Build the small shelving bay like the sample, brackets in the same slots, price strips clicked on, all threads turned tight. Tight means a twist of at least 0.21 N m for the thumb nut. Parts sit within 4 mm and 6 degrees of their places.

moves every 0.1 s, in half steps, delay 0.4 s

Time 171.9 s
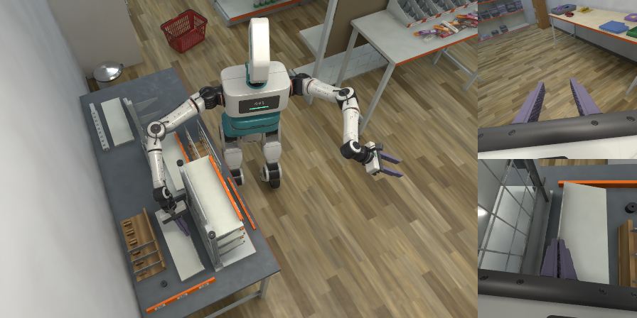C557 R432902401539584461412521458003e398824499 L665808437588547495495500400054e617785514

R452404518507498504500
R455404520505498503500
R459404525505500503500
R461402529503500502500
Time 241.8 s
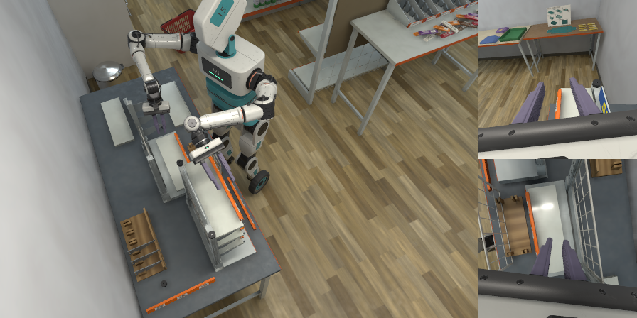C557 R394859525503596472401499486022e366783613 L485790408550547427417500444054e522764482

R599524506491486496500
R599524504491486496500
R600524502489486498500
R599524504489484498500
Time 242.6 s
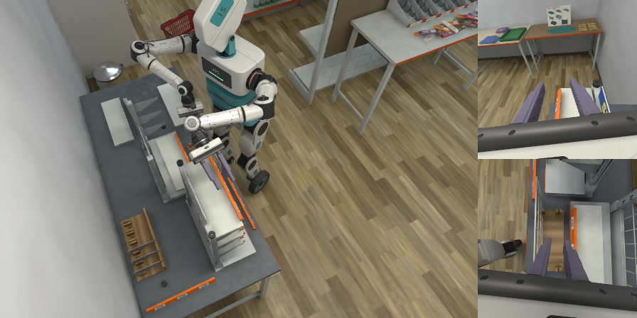C557 R440870528512591461405499467026e371786596 L485790408550547427417500444054e522764482

R524518504496494499500e510516485
R511510502
hold
hold
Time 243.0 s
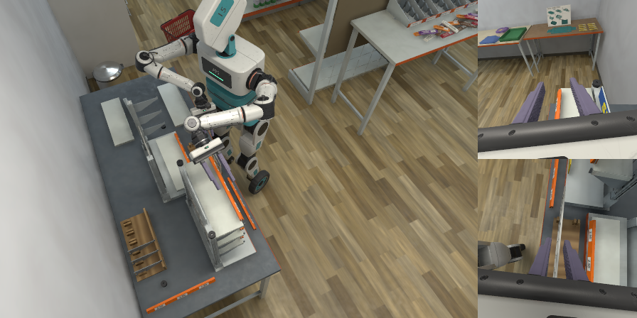C557 R457875530516589457409497459026e378791584 L485790408550547427417500444054e522764482

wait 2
R498500499
hold
R498500499
hold
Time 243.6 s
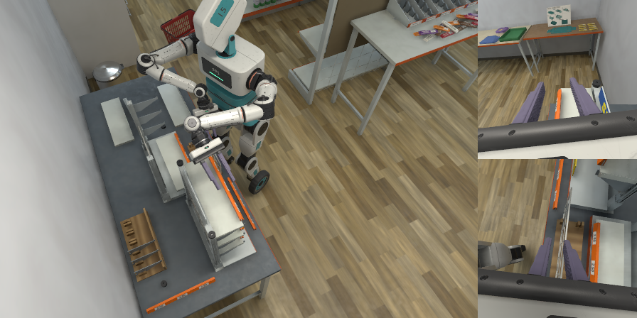C557 R459877530517588456410496457026e380793582 L485790408550547427417500444054e522764482

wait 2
R483516493
R470532487
R473542489
R487546494
R497548498
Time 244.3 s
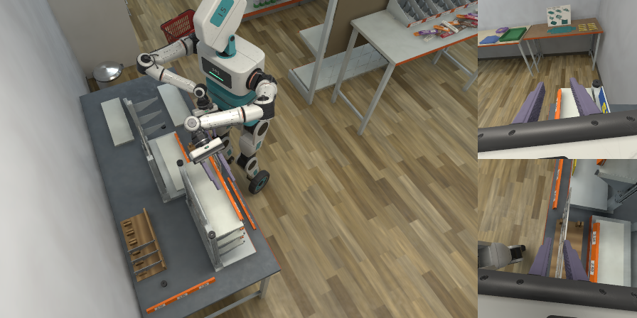C557 R458877530517588456410496457026e380793582 L485790408550547427417500444054e522764482

R500546500e504528493 Le498500499
R500536500499500502500
R499526502
hold
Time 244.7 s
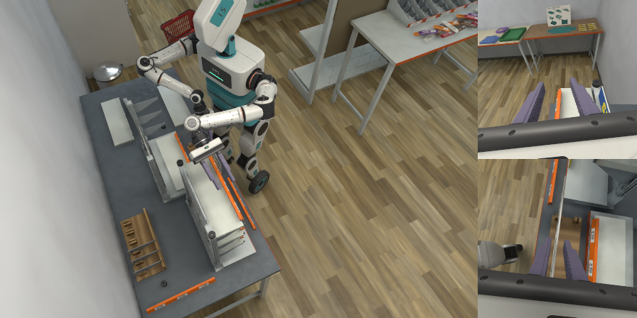C557 R454887528517588456410497457026e377799584 L485790408550547427417500444054e522764482

R500504500
hold
R500500500500500500474
hold
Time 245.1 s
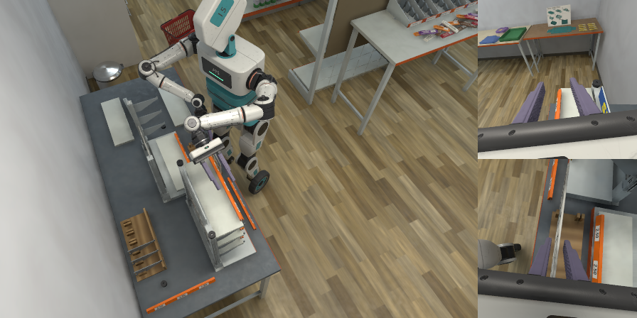C557 R453894528517588456410496457026e378805583 L485790408550547427417500444054e522764482

hold
hold
hold
hold
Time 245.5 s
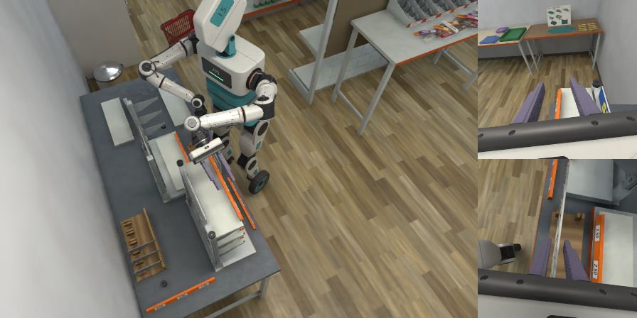C557 R454894528517588456410496457022e378806583 L485790408550547427417500444054e522764482

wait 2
R498478499
R498456499
R498444499
R496440499e497454508
R483430493500500500500e493436517
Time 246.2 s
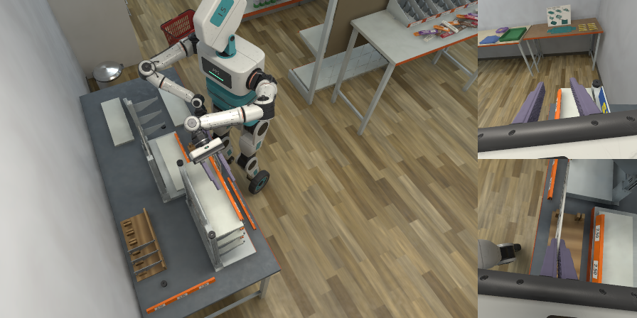C557 R453894528517588456410496457004e378805583 L485790408550547427417500444054e522764482

R470418487
R459410482501500498500
R451408479
R445410478501502498500
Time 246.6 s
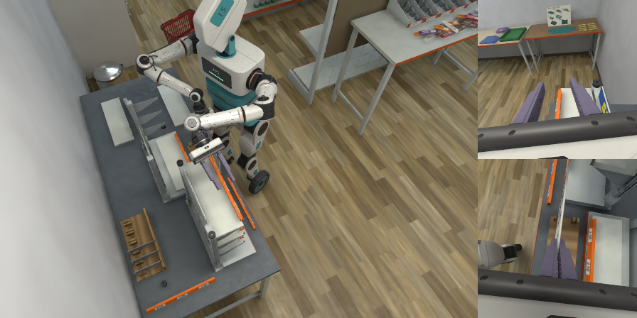C557 R452882527517588456410496457004e377797585 L485790408550547427417500444054e522764482

R444412476
R442412478
R442412478500500500500e494470542
R441414477501500498500e497476534
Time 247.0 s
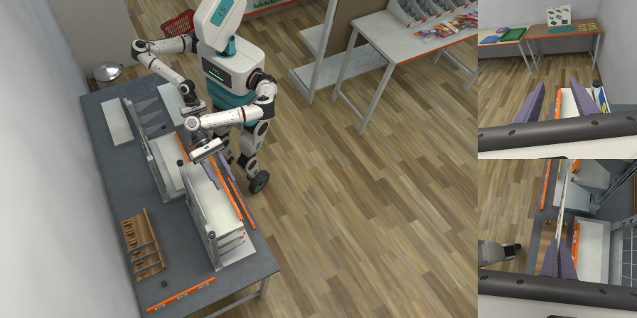C557 R443862523517589457410497457004e373783594 L485790408550547427417500444054e522764482

R440414479e497484527
R437416479500500500500e499484519
R437416479
R438416478500502500500
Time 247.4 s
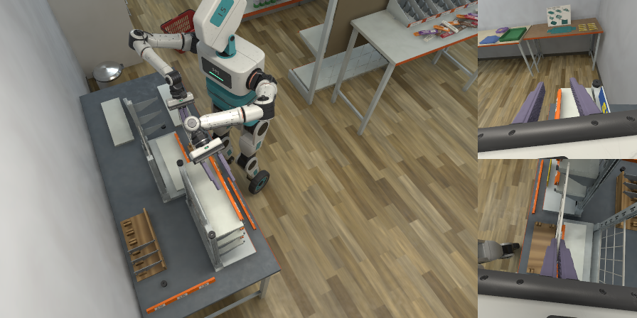C557 R430842519518589458409498458004e371775604 L485790408550547427417500444054e522764482

R436418476
R434418477500500500500
R432418479
R432420479
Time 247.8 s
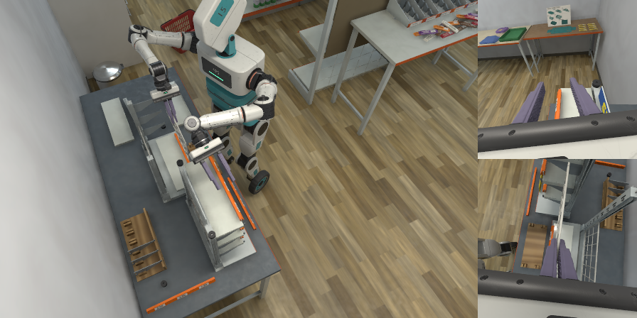C557 R416824514519589459410499457004e371772609 L485790408550547427417500444054e522764482

R431424478501502503500
R426426477
R426432477
R431446480
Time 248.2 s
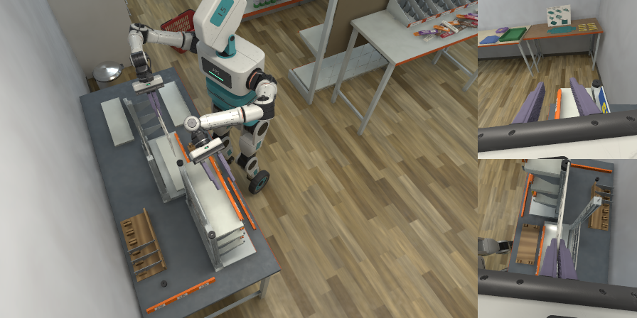C557 R401806509519589460410500457004e373768607 L485790408550547427417500444054e522764482

R440460481
R456480487
R471500493
R483516496
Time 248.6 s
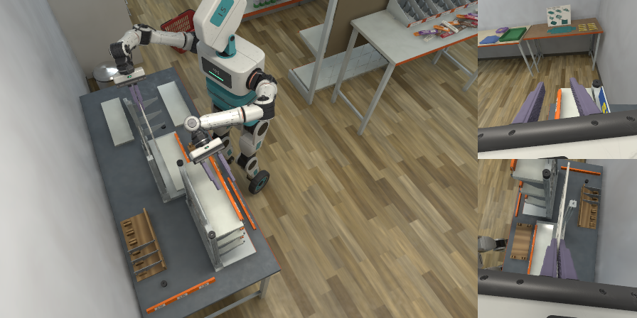C557 R386790505519590460410500457004e379764600 L485790408550547427417500444054e522764482

R494524498
R498516499
R500506500
hold
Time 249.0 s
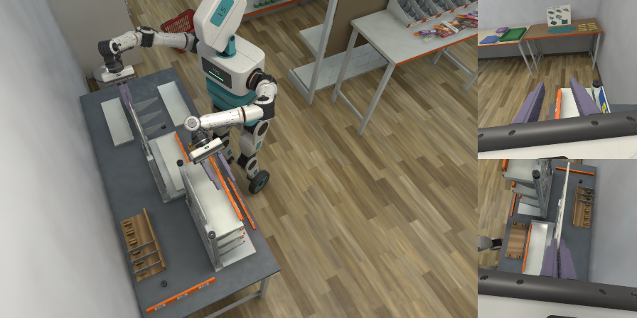C557 R377787502518590460409499458004e383763593 L485790408550547427417500444054e522764482

hold
hold
R498502503501500498500
R497506505
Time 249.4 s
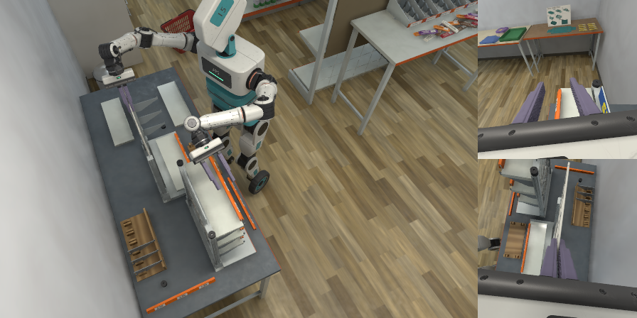C557 R377790502518590460409499458004e381764594 L485790408550547427417500444054e522764482

R498508503
R499508502
R500510500
R503510499498500499500
R501508503497500498500
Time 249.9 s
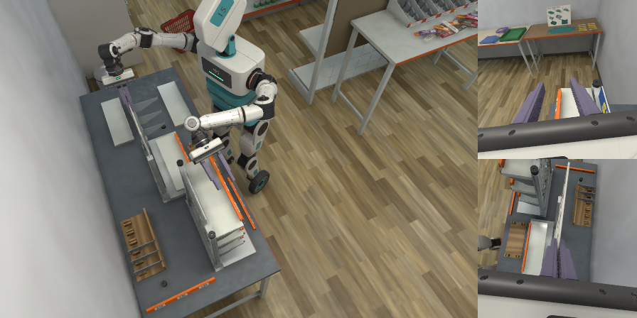C557 R377792503518590460409500458004e381765595 L485790408550547427417500444054e522764482

R498508503497500498500
R498510503
R501510503498500499500
hold
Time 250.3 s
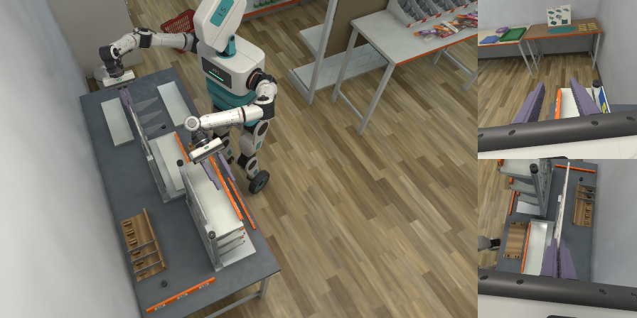C557 R377794503519589459409500458004e379766596 L485790408550547427417500444054e522764482

hold
R499498502
hold
hold
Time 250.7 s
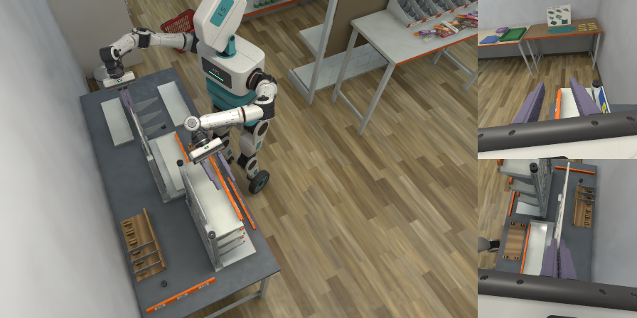C557 R376796503520589458409500458004e377768599 L485790408550547427417500444054e522764482

hold
hold
R502498501
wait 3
R500528500
R500556500e481520521
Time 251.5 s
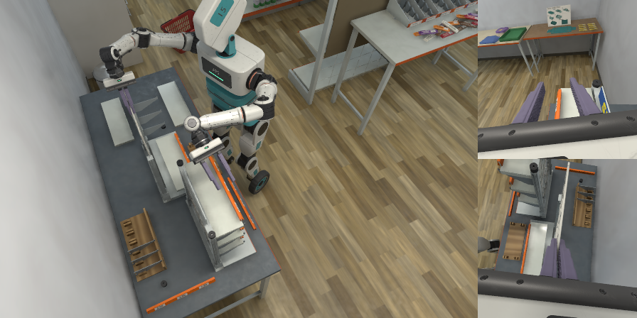C557 R376796504520588458409500458004e377768599 L485790408550547427417500444054e522764482

R497570501
R497570501
R500572500
R500572500
